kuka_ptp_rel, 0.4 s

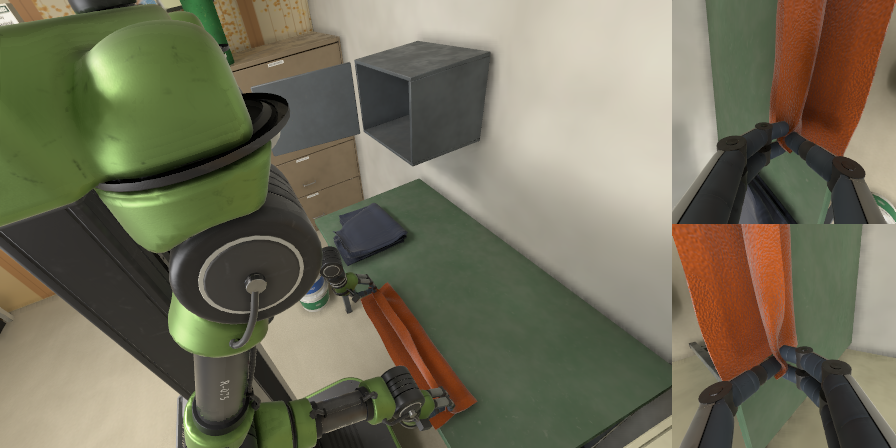R joints 0 -32 100 0 -61 0, 332 -222 60, 73 0 -68, 68 0 73, 0, tips 0 -11 143, 12 3 146, -12 2 146. L joints -12 -32 100 -2 -61 13, 332 191 61, 73 0 -68, -68 0 -73, 0, tips 0 10 144, 12 -3 146, -12 -3 147. Torso joints 824. Base. Camera 110 -459 935, 18 76 -63, 91 -36 -18

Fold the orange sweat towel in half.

R: PTP_REL {A1 0.02, A2 -1.07, A3 -2.78, A4 -0.36, A5 5.75, A6 0.13}
L: PTP_REL {A1 -2.41, A2 -1.02, A3 -2.72, A4 -1.23, A5 5.33, A6 3.23}
L: GRIP(0.1)
